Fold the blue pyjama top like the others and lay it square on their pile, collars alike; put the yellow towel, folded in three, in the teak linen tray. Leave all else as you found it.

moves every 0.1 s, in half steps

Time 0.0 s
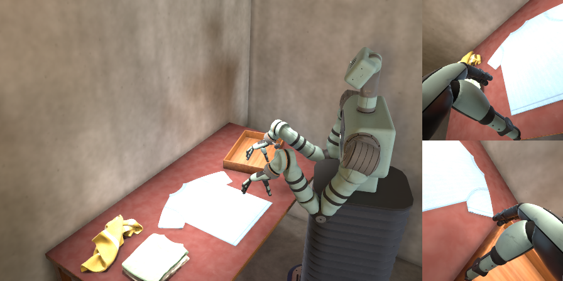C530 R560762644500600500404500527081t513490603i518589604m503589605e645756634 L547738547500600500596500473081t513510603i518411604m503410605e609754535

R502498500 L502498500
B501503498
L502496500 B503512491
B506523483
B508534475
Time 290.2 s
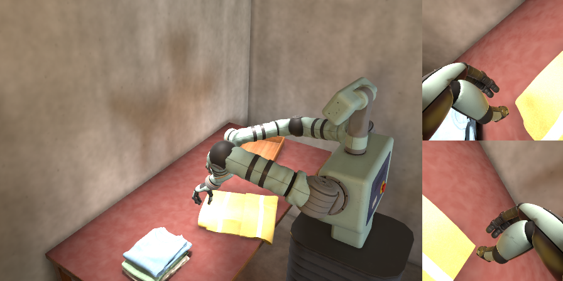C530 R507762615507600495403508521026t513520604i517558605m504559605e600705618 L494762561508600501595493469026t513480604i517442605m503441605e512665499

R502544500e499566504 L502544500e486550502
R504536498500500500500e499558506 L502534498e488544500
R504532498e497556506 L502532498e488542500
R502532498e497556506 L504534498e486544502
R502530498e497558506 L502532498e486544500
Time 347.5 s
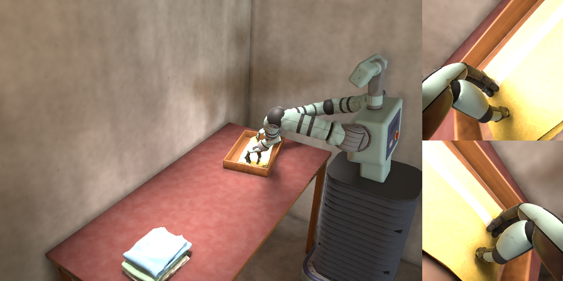C530 R580787728501600500406501533030t513518605i518560605m503560606e674736737 L560787676501600499592499462029t513482605i518440606m504440605e576690615

R513498490500508498500i501500500m500500499 L494500497500510500500
R511498491500508500500t500499500 L496500497500508500500t500500499
R509498493500506500500 L498500496500506500500m499498500
L498498496
hold
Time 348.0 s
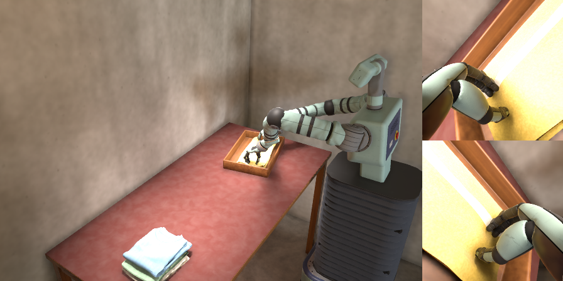C530 R582787726501600500408501539031t513518605i518561605m503561605e675737738 L559787676501600499590499456030t513482604i518439606m503439605e575690613

Ri500499500
Rt499500500
R502496500i499499500 Lm500498501
R502484500500502498500 Li500499500
R502472500 Lm501498501
R500470502498502498500
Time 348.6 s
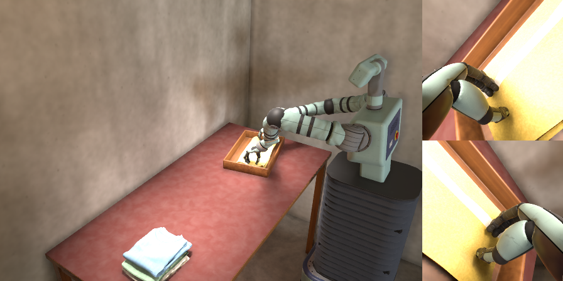C530 R582783726502600499408502540030t512518604i517560605m503560605e675736738 L558787676501600499590499456030t513482604i518439605m503439605e575690613

R498474502i500501500
R498484500 Lm500499500
Li500500499
hold
hold
R498496502t500497500i500503500m500503500 Lm500499500
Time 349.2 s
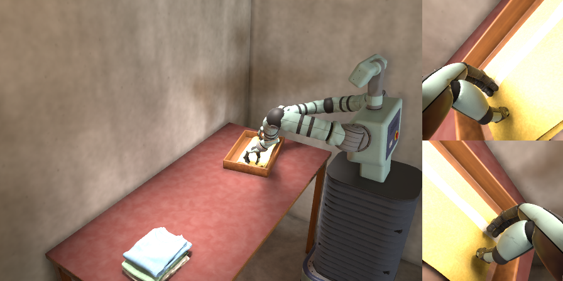C530 R582781726503600498409503540031t512518604i517561605m503560605e674734738 L558787676501600499590499456030t513482604i518439604m504439605e575690613

R495494507t500492500i500509500m500509500 Lt500495500i500502501m500501500
R488494514t500492500 Lt501491499i500505500m500503500
R480496519 Lt501489498i500507499m500504499
R477498521 Lt501493498
R478498519 Lt500497500i500503500m500503500
